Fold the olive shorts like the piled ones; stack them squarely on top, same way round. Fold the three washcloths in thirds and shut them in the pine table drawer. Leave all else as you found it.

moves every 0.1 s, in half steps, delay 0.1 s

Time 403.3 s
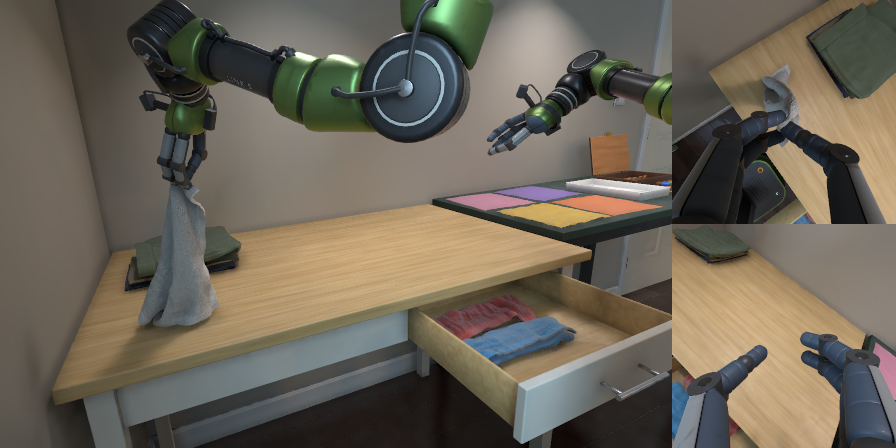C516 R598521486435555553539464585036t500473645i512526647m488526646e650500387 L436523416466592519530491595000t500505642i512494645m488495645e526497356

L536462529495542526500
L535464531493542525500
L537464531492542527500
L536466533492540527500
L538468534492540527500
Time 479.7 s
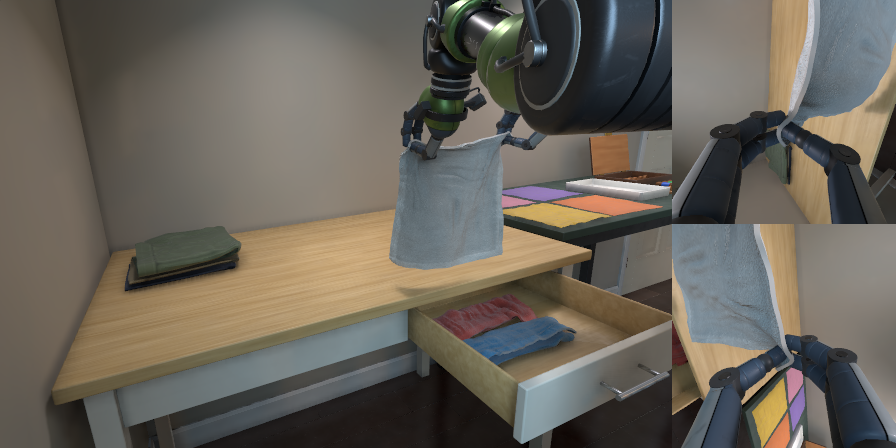C516 R593515457456552573479415548000t500495642i512506644m488507645e673494367 L539516435478552582520585451000t500505641i512493644m488493644e549495315

hold
hold
hold
hold
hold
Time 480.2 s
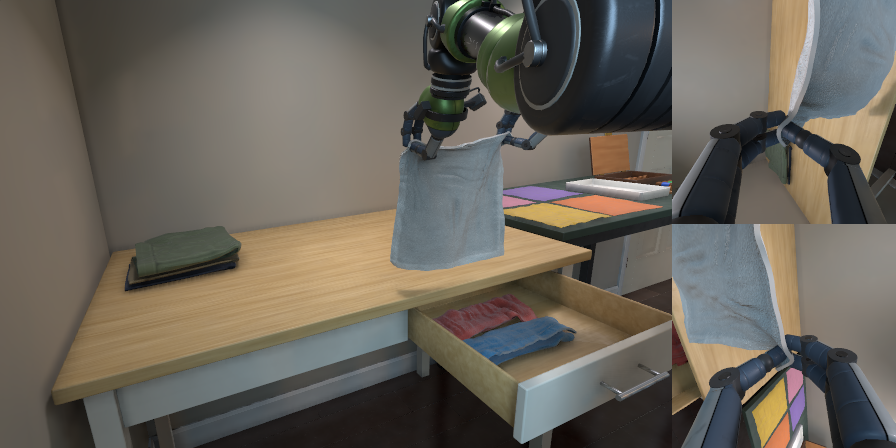C516 R593515457456552573479415548000t500495642i512506644m488507645e673494367 L539516435478552582520585451000t500505641i512493644m488493644e549495315

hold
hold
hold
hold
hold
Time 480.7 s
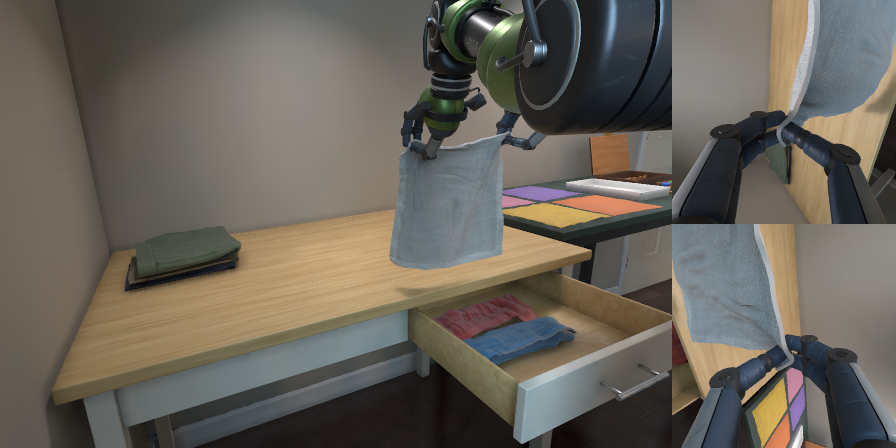C516 R593515457456552573479415548000t500495642i512506644m488507645e673494367 L539516435478552582520585451000t500505641i512493644m488493644e549495315

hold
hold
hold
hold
B499499500
